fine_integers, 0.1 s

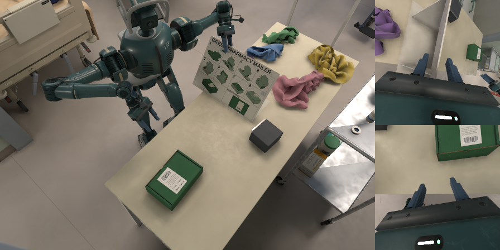R 422 -209 178, 52 25 -82, 43 -90 0, 60. L 287 334 246, 65 -24 -72, 24 -84 50, 44. Base. Camera 1071 -450 1248, -44 30 -85, 56 83 0
42179,-20859,17843,-28024,-6311,-8864,6023,28729,33435,24609,25244,5603,8780,4352,0,0,0

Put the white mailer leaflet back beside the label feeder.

42179,-20859,17839,-28024,-6311,-8862,6023,28741,33433,24605,25240,5604,8784,352,7,-16,0
